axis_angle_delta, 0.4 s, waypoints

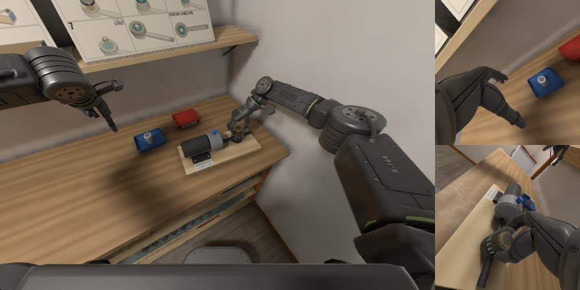R 600 -92 89, 0 0 -100, -22 98 0, 45, tips 12 11 104, 21 68 105, 5 68 105, -8 35 48, -18 35 43. L 478 336 246, 0 -1 -100, -78 -63 1, 81, tips 13 11 103, 20 -89 104, 5 -90 105, -8 -34 56, -18 -33 50. Base. Head 0 50. Camera 132 2 546, 64 0 -77, 0 -100 0

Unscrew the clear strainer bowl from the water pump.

right position: 0.0 0.0 0.1; rotation: -0.03 0.00 -1.00 13.2; gripper: 4.9; thumb: 0.0 -0.2 0.0; index: 0.1 0.3 0.0; middle: 0.0 0.3 0.0; ring: 0.0 -0.1 0.1; little: 0.1 -0.1 0.1
left position: -0.1 0.0 0.1; thumb: 0.0 0.0 0.0; index: 0.0 0.0 0.0; middle: 0.0 0.0 0.0; ring: 0.0 0.0 0.0; little: 0.0 0.0 0.0
base: 0.0 0.0 0.0
